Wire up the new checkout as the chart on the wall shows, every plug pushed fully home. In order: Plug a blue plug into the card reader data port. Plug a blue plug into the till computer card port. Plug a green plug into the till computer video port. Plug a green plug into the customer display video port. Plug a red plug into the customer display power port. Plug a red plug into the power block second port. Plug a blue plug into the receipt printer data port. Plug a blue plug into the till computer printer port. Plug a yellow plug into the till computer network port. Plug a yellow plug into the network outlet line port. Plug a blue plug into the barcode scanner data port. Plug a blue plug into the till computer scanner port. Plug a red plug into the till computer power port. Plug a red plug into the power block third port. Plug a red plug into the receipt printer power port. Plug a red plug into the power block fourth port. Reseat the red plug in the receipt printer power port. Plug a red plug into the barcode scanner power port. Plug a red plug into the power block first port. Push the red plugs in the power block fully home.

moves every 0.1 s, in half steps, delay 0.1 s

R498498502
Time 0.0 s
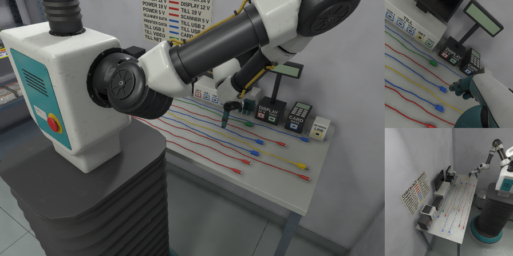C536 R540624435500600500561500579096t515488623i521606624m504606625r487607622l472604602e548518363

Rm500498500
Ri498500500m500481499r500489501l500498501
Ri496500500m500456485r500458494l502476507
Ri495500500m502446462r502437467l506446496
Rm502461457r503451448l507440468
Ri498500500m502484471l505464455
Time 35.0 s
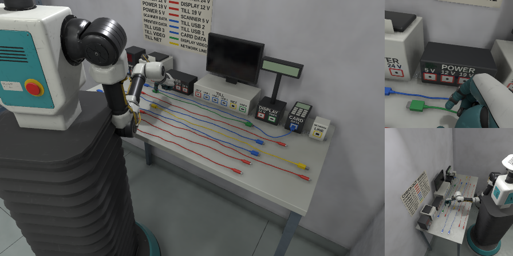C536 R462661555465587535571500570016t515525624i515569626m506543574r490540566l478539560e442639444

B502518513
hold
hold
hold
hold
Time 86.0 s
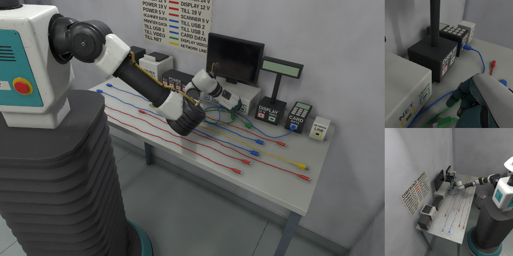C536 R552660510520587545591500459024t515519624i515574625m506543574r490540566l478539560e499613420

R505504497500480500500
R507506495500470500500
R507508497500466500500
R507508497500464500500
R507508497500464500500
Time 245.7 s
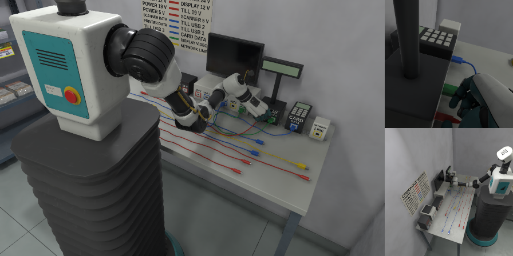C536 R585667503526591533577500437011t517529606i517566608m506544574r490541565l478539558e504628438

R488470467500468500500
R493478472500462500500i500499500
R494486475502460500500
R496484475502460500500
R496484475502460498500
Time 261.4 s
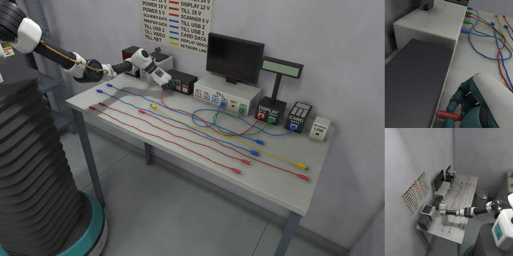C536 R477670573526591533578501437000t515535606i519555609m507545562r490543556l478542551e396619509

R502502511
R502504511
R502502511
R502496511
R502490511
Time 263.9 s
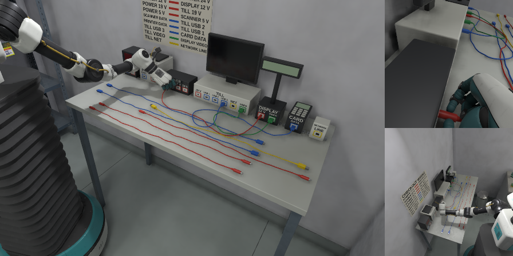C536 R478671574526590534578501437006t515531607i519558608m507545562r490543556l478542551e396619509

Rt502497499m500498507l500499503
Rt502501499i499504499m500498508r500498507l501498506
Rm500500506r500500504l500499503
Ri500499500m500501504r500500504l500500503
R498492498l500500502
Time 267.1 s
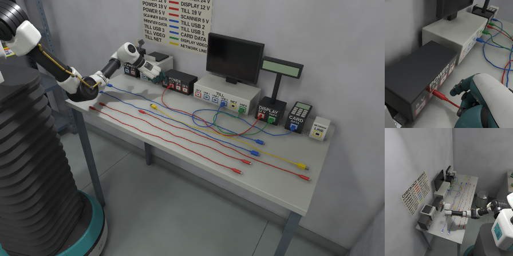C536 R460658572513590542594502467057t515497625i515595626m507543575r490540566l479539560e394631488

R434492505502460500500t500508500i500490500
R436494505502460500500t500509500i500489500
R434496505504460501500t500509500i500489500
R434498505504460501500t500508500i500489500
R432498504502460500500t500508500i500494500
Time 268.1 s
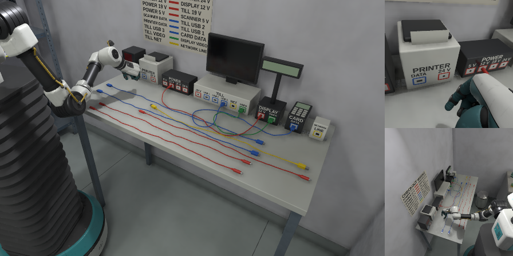C536 R424657574480588543592501540014t515523624i516562624m507543573r490540565l479539559e385638470

R434504505504460501500t500500501i499507502m500500501r500500501l500499501
R434506505502458502500
R436506507502458502500i499507501l500500501
R435508509502460500500
R434510507502460500500
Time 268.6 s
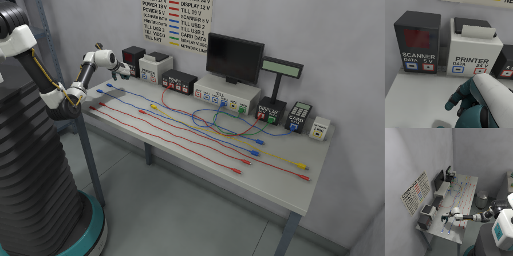C536 R409658576467587536574501567016t515525624i515568626m506543574r490540566l478539560e382639468

R438510507502462500500
R459506503502476500500
hold
R498498500
hold
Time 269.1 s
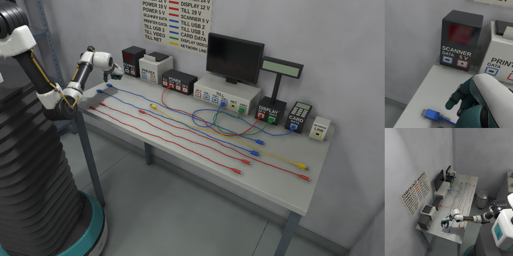C536 R396660577459587528556500583017t515524625i515569625m506543574r490540566l478539560e378640469

hold
hold
hold
R498498502
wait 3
R490520521500498500500
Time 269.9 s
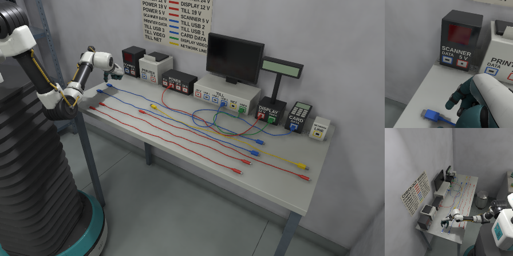C536 R397661577459587528556500583017t515524625i515569625m506543574r490540566l478539560e378640469

R483542540500496500500
R481546541
R487534528
R492524513
R493520505500500500500t500506500i500496500
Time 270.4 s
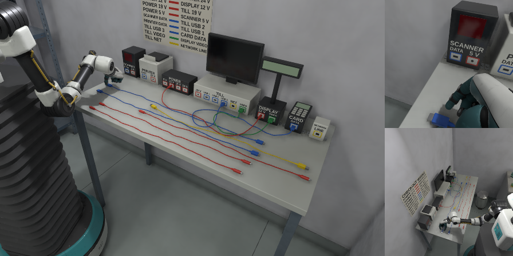C536 R394669584458587527554500584017t515524625i515569625m506543574r490540566l478539560e373641476

R494514501
R496508499t500506500i500496500
R498502500t500505500i500496500
Rt499505499i500496500
Rt499506499i500496500
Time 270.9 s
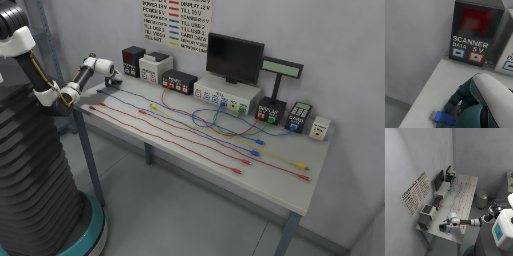C536 R393672585458587527554500584009t516530625i515565625m506543574r490540566l478539560e372641476

Ri500496500
Rt499503499i500497499
Rt500509497i502492497m500500498r500500498l501500498
Rt500515495i502486495m500500497r500500497
Rt500517494i502485495m500500497r500500497l501500497
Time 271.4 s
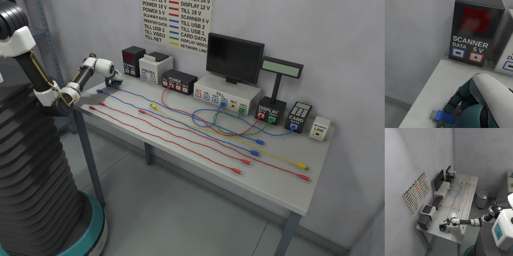C536 R393672585458587527554500584004t516533624i516561625m506544573r490540565l479539559e372641476

Rm500500497r500500497
Rm500500497r500500497l501500497
Rm500500497r500500497
Rm500500497r500500497l500500498
Rm500500497r500501497l500500498
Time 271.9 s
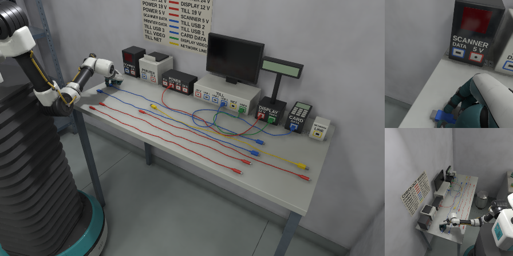C536 R393672585458587527554500584003t516534624i516561625m507544569r490540560l479539555e372641476

R498488500
R498466500m500500497r500501498l500501498
R506450501500510500500t501513496i502487496m500500497r500501498
R516454501500524500500t501507498i501492498
R520468500500534500500t501505499i501494498m500501498r499501499l500501499
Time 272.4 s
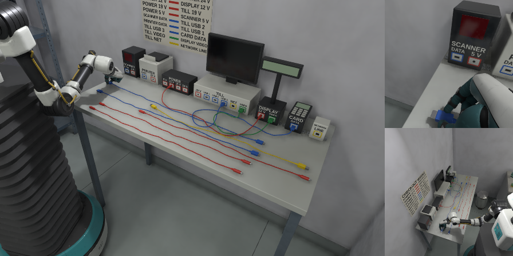C536 R394667585459587528556500583003t516534624i515561625m507544564r490541557l479540552e372641477

R522480500500538498500m500501499r499502499
R524484500500540498500t500507498i501493498l500501500
R524486500500540498500
R524484500500542500500t501510497i501491497
R524486500500542500500t501507498i501493498
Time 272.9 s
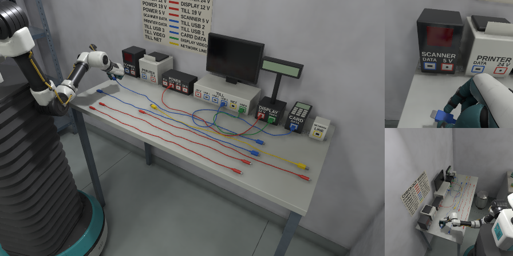C536 R401662585470587540580500560004t516534624i515561625m507545563r490543556l478541551e366641479

R524486500500540498500t501509497i501491497
R524488500500540498500t501511497i502490497
R526488503500540498500t500509497i501491497l500500499
R526490503500540500500t500506498i501494498
R526490503500540500500
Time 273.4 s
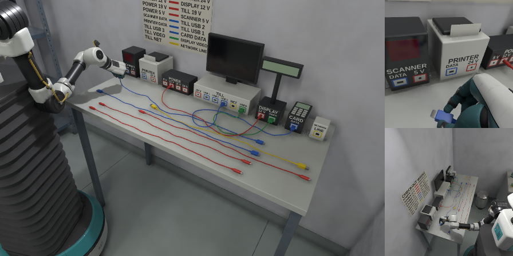C536 R409659586488587549597499525004t516534624i515561625m507545563r490543556l478541551e360640485

R526490503500540498500m500500501l501500501
R524492500500540498500
R524494500500540500500
R526496503500540500500
R528496503500540500500
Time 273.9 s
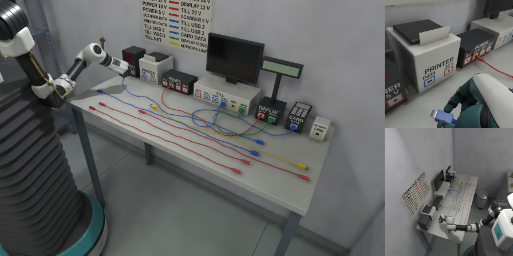C536 R416658586504586550600499493004t516534624i516561625m507545563r490543556l478541551e360638492

R526496503500540498500
R526494503500540498500
R526496503498540500500
R528496503500540500500
R522496502500532500500
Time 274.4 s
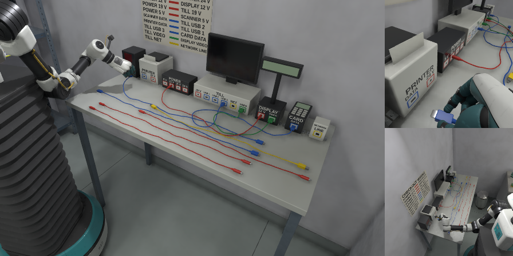C536 R425658587523586545589499455004t516534624i516561625m507545563r490543556l478541551e363633505

hold
hold
hold
hold
hold
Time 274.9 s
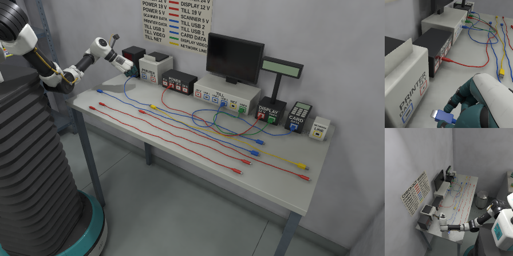C536 R428658587528586542584499446004t516534624i516561625m507545563r490543556l478541551e364631507

R498496500
Rt502506499
hold
hold
hold
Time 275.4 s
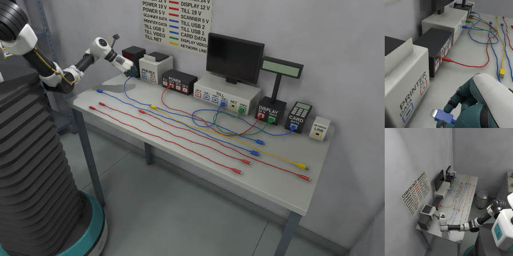C536 R427658587528586542584499446004t517533624i516561625m507545563r490543556l478541551e364631507

R509516516498498500500
R521534532496494501500t500507498
R524536537495492503500
R521528532t499508497i501492498
R514516525t499510497i501490497
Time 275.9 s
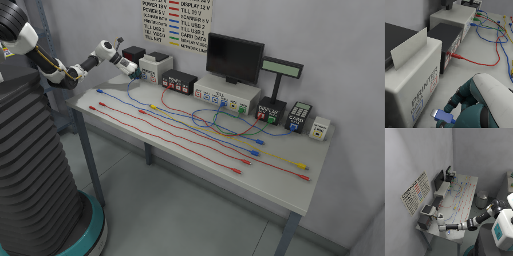C536 R432665594525588541586499450004t517534624i515561625m507545563r490543556l478541551e368627512

R509508518500498500500t500511496i502488496m500500499
R505500509t501509497i502490497
Rt501506498i501494498
hold
Rt500506499m500500501
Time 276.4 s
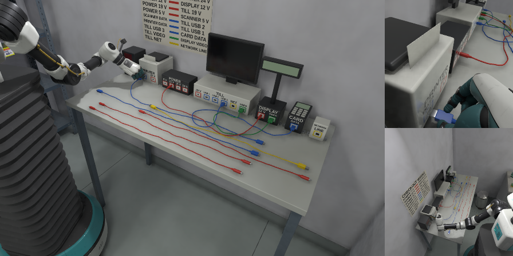C536 R434666597524588541587499450004t517534624i516561625m507545563r490543556l478541551e370625515

hold
hold
hold
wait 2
R500494502500502500500
R501494504500504500500
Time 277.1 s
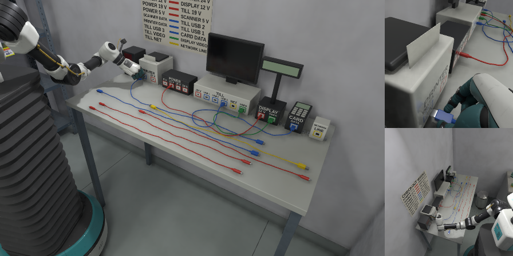C536 R434666596524588541587499450004t517534624i516561625m507545563r490543556l478541551e370625515

R501494506
R501496504500502500500
R501496504
R501496504
hold
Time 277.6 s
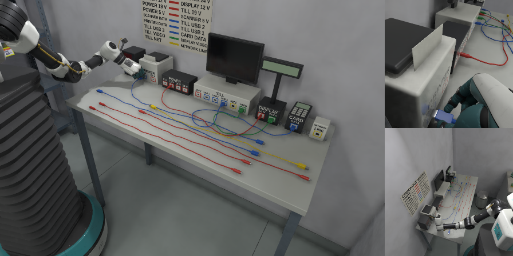C536 R435666598525588540586499448004t516534624i516562625m507545563r490543556l478541551e370623517

hold
Rt502508497i501492498
Rt502510497i502490498
Rt502511497i502488497m500500499
R500496502500502500500t502513496i502485495
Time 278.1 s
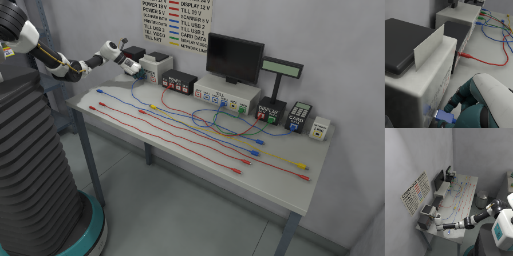C536 R435666598525588540586499448004t516534624i516562625m507545563r490543556l478541551e371623518

R500496502498504500500t502515495i502484494
hold
R498496502500502500500
hold
hold
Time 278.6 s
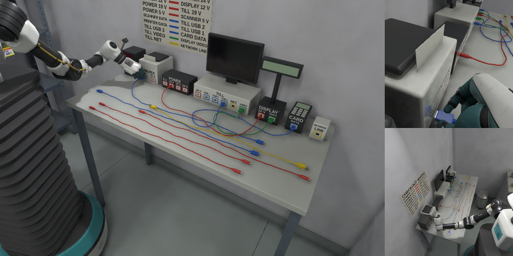C536 R435666598526589539585499447003t516534624i515561625m507545562r490543556l478541551e371622519

hold
R500496502502504498500t504524490i504477490m499500501
R499496504505508497500t505530486i506471486
R499494508503510496500t505530486
R501492508500508498500t505530486i506470485
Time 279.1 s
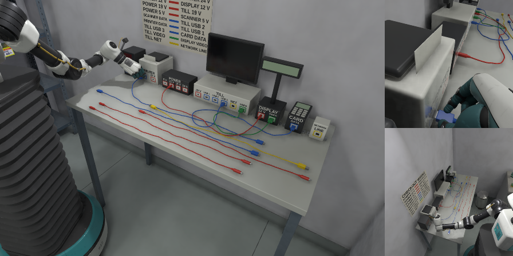C536 R435666599528588539583499444002t516535624i516561625m506545563r490543556l478541551e371621520

R503492509500506500500m500500499
R503496509
R501500508
R501504508
R501506508
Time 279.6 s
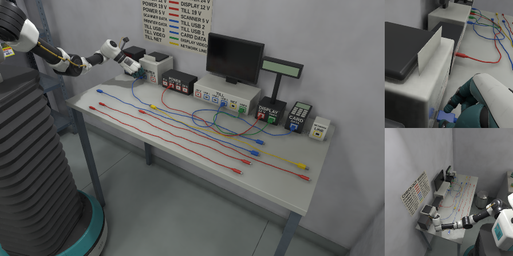C536 R435666599530588537580498441002t514536624i516561625m506545562r490543556l478541551e371619523

R501502508
R501494508t508530486
R501488508
R503490509
R503494509
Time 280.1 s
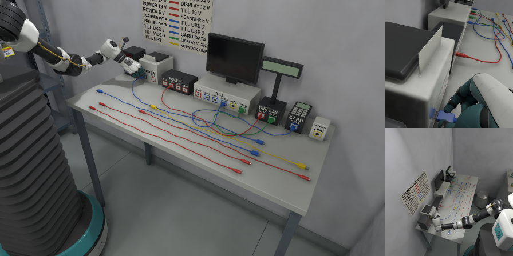C536 R435666600530588537580498441002t515536624i516561625m506545562r490543556l478541551e371618523

R503500509
R502504511
R502504511
R504502511
R504498511
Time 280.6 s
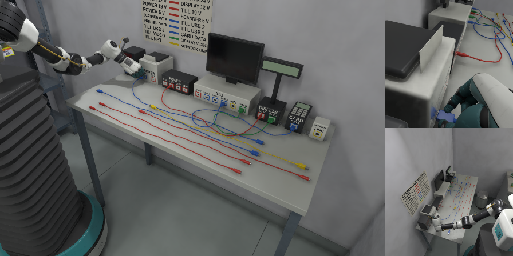C536 R435666600530588538580498441002t516536624i516561625m506545562r490543556l478541551e371618524

R505494509
hold
hold
R498496500
R497496495t506523490i504476490
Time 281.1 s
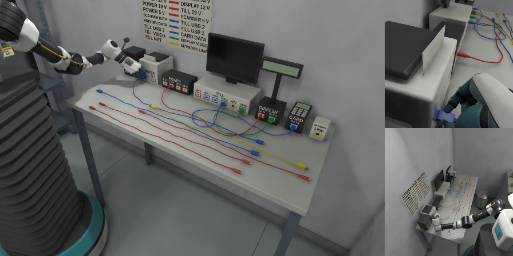C536 R436666600530588537581498441002t515536624i516561625m506545562r490543556l478541551e371617524

R497496495t502508498i501492498
Rt499499500i498501500
R498494500t497497500i495503500
Rt499496499i499505499
Ri499503500
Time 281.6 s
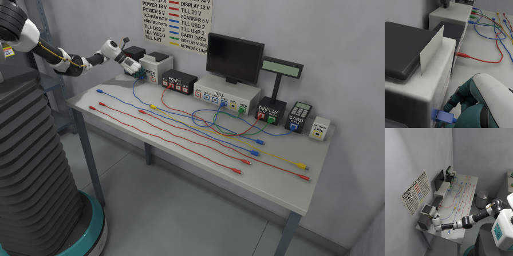C536 R436666600530588538581498441007t515532624i516564625m506545562r490543556l478541551e371619523

Rt500496500i499501500m500500501r500499501
Ri499500500m500499506r500498503l500499502
Rt500497501r501497504l501498505
Rr500499506l500499503
R496492497m500498504r500499504l500500502
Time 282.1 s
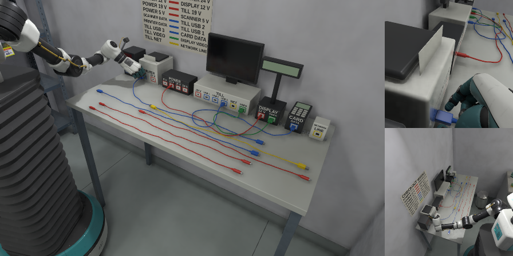C536 R435666600530588538581498441013t515527624i515566625m506543568r490540561l478540555e371619522

R495476493i500500501m500498504r500500504l500500502
R492458488t500498500i500503500
R492454476494492497500i500502500r500500502
R493462468487484496500t500498500m500501501l500500502
R502476466479476494500m500501501r500500501
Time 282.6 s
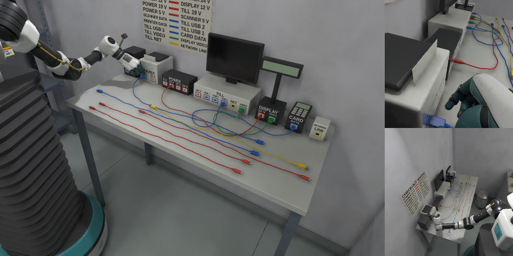C536 R434659596529589536584495446015t515525624i515569625m506541572r490540565l478540558e370623518

R509484471475472492500m500501501
R513492474473472491500m500501501l501500501
R513494474473472491500m500501501
R513494474473470491500m500501501l501499501
R511494473473470493500m500501502
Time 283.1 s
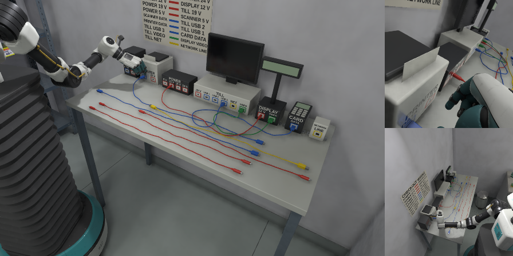C536 R437657588528594521594479471016t515525624i515569625m506543573r490540566l479539559e371628511

R511492473475472493500
R511494473475472492500
R511496473473470491500
R511496473473470491500
R511498472473470493500
